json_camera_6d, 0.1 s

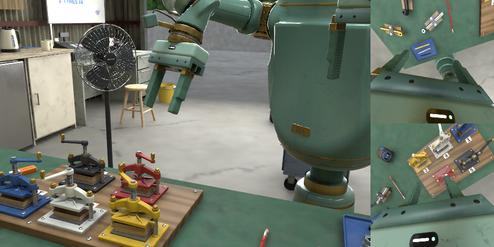R -46 -38 690, -33 94 -5, -72 -22 66, 60. L 268 -67 510, -1 96 29, -56 -24 79, 110. Camera 1244, 1 -96 -29
{"right": {"position": [-0.046, -0.038, 0.690], "rotation": [-0.608, -0.258, -0.751, -0.721, -0.216, 0.658], "gripper": 0.060}, "left": {"position": [0.268, -0.067, 0.510], "rotation": [-0.826, 0.152, -0.543, -0.564, -0.244, 0.789], "gripper": 0.110}}

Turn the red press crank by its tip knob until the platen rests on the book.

{"right": {"position": [-0.042, -0.062, 0.688], "rotation": [-0.610, -0.254, -0.750, -0.721, -0.216, 0.659], "gripper": 0.060}, "left": {"position": [0.267, -0.067, 0.510], "rotation": [-0.826, 0.152, -0.543, -0.564, -0.244, 0.789], "gripper": 0.110}}
